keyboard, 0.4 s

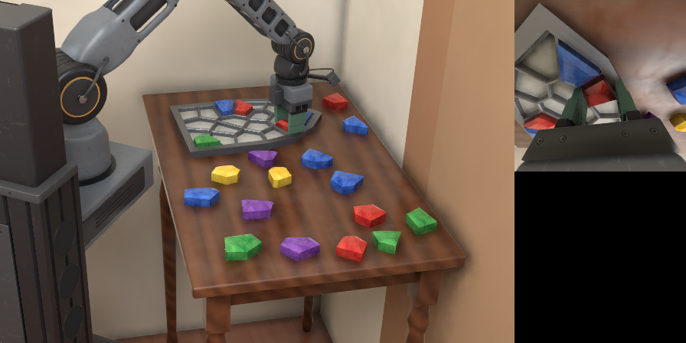R 96 870 1713, 1 100 0, 49 0 -87, 46. Base. Camera 1680, 1 50 86, 100 -3 0

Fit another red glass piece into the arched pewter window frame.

> r1 z15
